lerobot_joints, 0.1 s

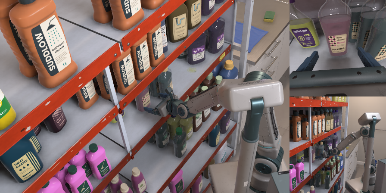R joints -57 7 -2 129 31 -27 157, 419 422 1189, 70 60 -39, 65 -76 1, 102. Torso joints 582. Camera -696 440 2370, 70 1 -71, -10 -99 -12
{"j1.pos": -56.6, "j2.pos": 7.3, "j3.pos": -1.6, "j4.pos": 129.5, "j5.pos": 31.3, "j6.pos": -26.6, "j7.pos": 156.9, "grip.pos": 93, "t1.pos": 582.0}

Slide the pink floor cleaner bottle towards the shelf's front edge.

{"j1.pos": -56.4, "j2.pos": 8.0, "j3.pos": -1.6, "j4.pos": 128.5, "j5.pos": 31.1, "j6.pos": -26.3, "j7.pos": 156.9, "grip.pos": 93, "t1.pos": 582.0}
